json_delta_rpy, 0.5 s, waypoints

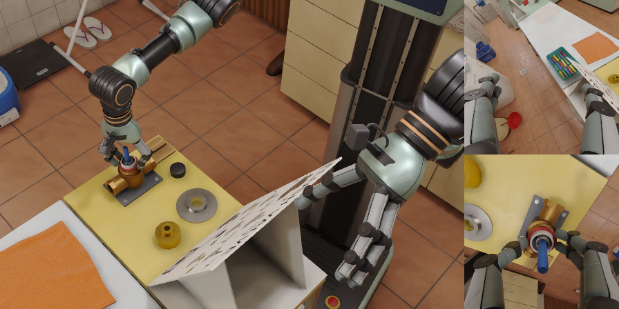R 435 -390 86, 0 0 -100, 30 -95 0, 42, tips 0 -30 145, 12 29 146, -12 29 146. L 590 152 485, 70 -28 -66, -60 -72 -34, 126, tips 0 75 145, 12 -74 147, -12 -74 147. Base. Camera 938 245 1036, -53 -36 -77, -57 82 1

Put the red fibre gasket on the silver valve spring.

{"right": {"position": {"x": -0.2, "y": -0.2, "z": 0.9}, "rotation": {"roll": -0.1, "pitch": -0.1, "yaw": 0.0}, "grip": 0.36, "thumb": {"thumb_x": 0.0, "thumb_y": -2.7, "thumb_z": 0.1}, "index": {"index_x": 0.0, "index_y": 2.6, "index_z": 0.1}, "middle": {"middle_x": 0.0, "middle_y": 2.6, "middle_z": 0.1}}, "left": {"position": {"x": 0.1, "y": 0.0, "z": -0.1}}, "base": {"forward": -0.2, "left": 0.0, "turn_left": 0.0}}
